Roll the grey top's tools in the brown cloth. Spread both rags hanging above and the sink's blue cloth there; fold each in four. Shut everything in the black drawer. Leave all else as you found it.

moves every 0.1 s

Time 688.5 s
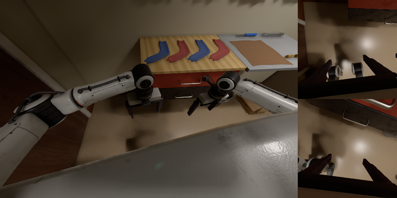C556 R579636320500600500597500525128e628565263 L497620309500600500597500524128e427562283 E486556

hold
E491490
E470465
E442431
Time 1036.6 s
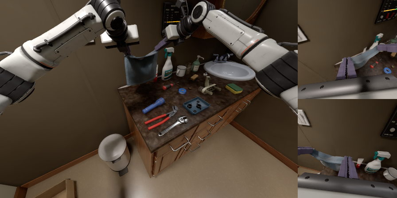C542 R512540405447558562580509560004e579525299 L474540386497561579599490512005e417529298 E500542

hold
hold
hold
hold
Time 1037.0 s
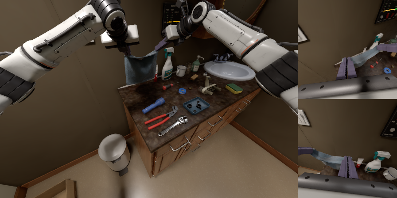C542 R512540405447558562580509560004e579525299 L474540386497561579599490512005e417529298 E500542

hold
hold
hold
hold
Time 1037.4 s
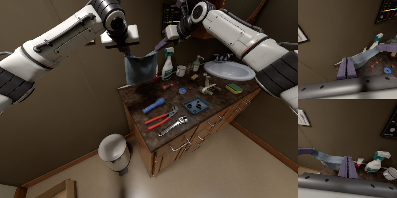C542 R512540405447558562580509560004e579525299 L474540386497561579599490512005e417529298 E500542

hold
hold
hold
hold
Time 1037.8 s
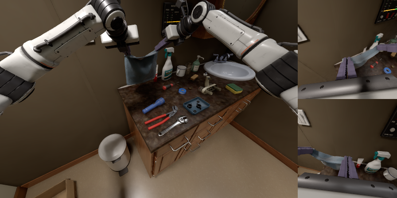C542 R512540405447558562580509560004e579525299 L474540386497561579599490512005e417529298 E500542

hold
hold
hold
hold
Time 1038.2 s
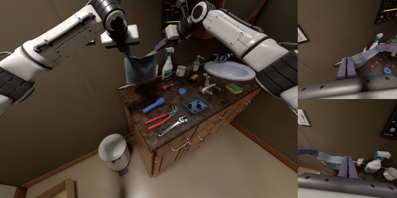C542 R512540405447558562580509560004e579525299 L474540386497561579599490512005e417529298 E500542

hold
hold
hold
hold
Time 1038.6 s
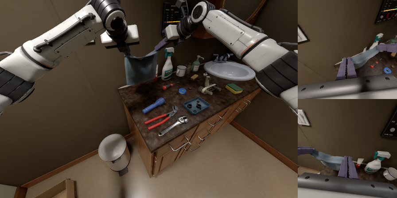C542 R512540405447558562580509560004e579525299 L474540386497561579599490512005e417529298 E500542

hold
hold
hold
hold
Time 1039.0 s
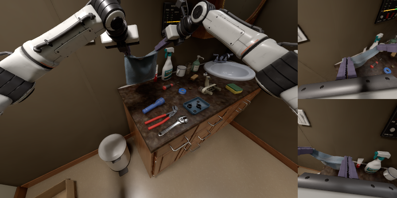C542 R512540405447558562580509560004e579525299 L474540386497561579599490512005e417529298 E500542

R502500496 L502500497
R505500492499501500500 L504500494500501500500
R508500488499503500500 L506500491500502500500
R509499484499503500500 L507500489499502500500
